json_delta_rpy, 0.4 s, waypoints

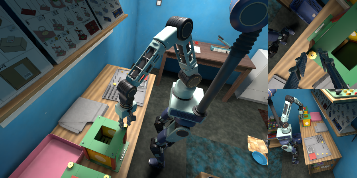R 334 351 237, 0 1 -100, 55 83 0, 36. Base. Camera 209 768 928, 16 -71 -68, -96 -28 7

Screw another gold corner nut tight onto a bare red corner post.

{"arm": {"position": {"x": 2.4, "y": -6.1, "z": 21.0}}, "base": {"forward": 0.0, "left": -0.1, "turn_left": 0.0}}
